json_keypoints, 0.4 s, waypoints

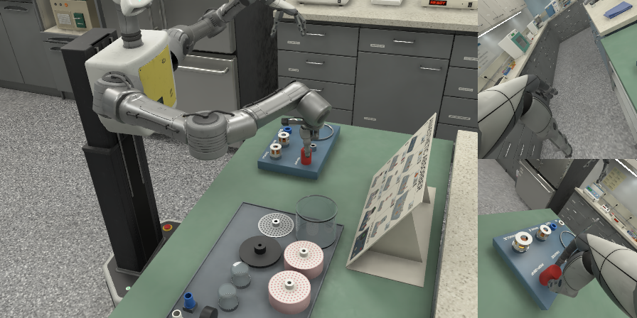R 639 -15 93, 0 -2 -100, -23 97 -2, 17, tips 15 27 134, 16 72 135, 7 48 68, -11 46 60. L 444 540 275, -1 -1 -100, -93 -36 1, 104, tips 9 10 133, 25 -112 135, 7 -113 135, -11 -113 131. Base. Camera 888 -1304 954, -29 77 -56, 95 31 -7
{"right": {"points": [638.4, -13.6, 213.0, 643.2, -33.3, 93.3, 634.7, 2.4, 92.7], "thumb": [14.8, 27.4, 134.0], "index": [16.3, 72.3, 135.5], "middle": [7.2, 48.4, 67.6], "ring": [-11.0, 46.4, 60.3]}, "left": {"points": [444.3, 540.3, 394.8, 385.9, 517.2, 275.2, 501.3, 561.8, 274.3], "thumb": [8.8, 9.9, 133.1], "index": [24.9, -112.5, 134.8], "middle": [6.5, -112.6, 135.3], "ring": [-11.4, -113.2, 131.3]}, "base": [0.0, 0.0, 0.000]}

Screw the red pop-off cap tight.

{"right": {"points": [637.0, -15.8, 213.1, 632.4, -26.0, 93.1, 642.1, -6.9, 93.0], "thumb": [15.8, 40.4, 131.2], "index": [18.2, 58.0, 131.7], "middle": [7.2, 48.4, 67.3], "ring": [-11.0, 46.8, 60.0]}, "left": {"points": [444.0, 540.5, 394.5, 385.7, 517.6, 274.9, 501.0, 562.3, 274.1]}}
